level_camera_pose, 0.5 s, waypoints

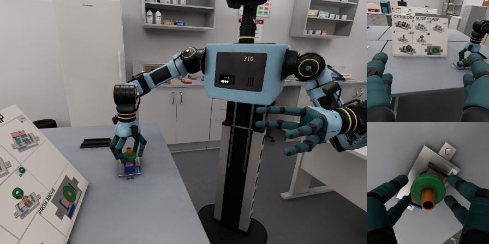R -187 359 669, 0 100 0, 68 0 73, 55, tips 19 -36 131, 19 35 131, -19 35 131, -19 -35 131. L 203 152 421, -99 12 -8, -9 -7 99, 112, tips 19 66 131, 19 -66 131, -19 -66 131, -19 66 131. Base. Camera 1256, 1 32 95, 100 -3 0
R453590417500600500568500573055t500500500i500500500m500500500r500500500 L551538355401512492491493599112t500500500i500500500m500500500r500500500 B500500500

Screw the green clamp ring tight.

R453590417500600500452500588055r500499500
